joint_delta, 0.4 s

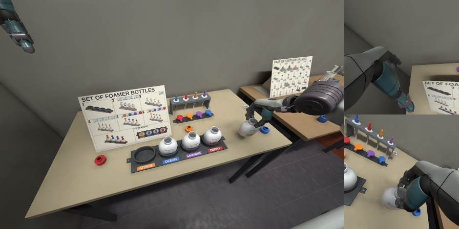R joints 144 109 -119 130 61 -62 36, 504 -531 148, 0 0 -100, 99 -15 0, 32, tips 21 32 153, 34 84 154, 9 84 154. L joints -4 131 52 107 91 -83 79, 699 300 502, -1 0 -100, -85 -52 1, 119, tips 21 14 152, 30 -130 154, 6 -130 154. Torso joints 440. Base. Head -14 44. Camera 214 -21 580, 70 -18 -69, -25 -97 0

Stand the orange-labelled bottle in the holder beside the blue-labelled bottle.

R506396551530531431605485t501513497i499493498m500494498 B500500500
